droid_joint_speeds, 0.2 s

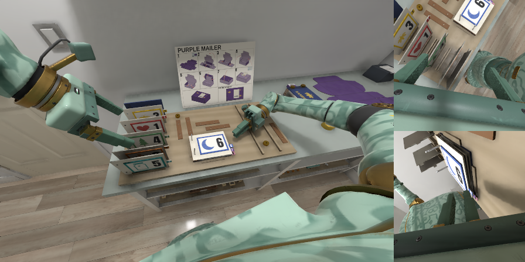R joints 61 66 -77 77 -61 102 -47, 409 -302 71, -24 91 -33, -7 -36 -93, 16. L joints 121 44 -96 121 130 -73 16, 416 68 266, 8 -46 -88, -99 -17 0, 110. Torso joints 296. Base. Head -21 51. Camera 154 -27 505, 58 -22 -78, -36 -93 0

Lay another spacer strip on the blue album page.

[0.07, 0.40, 0.12, 0.51, 0.09, -0.73, 1.02, 0.85, 0.00, 0.00, 0.00, 0.00, 0.00, 0.00, 0.00, 0.00, 0.000, 0.000, 0.000, 0.00, 0.00, 0.00]
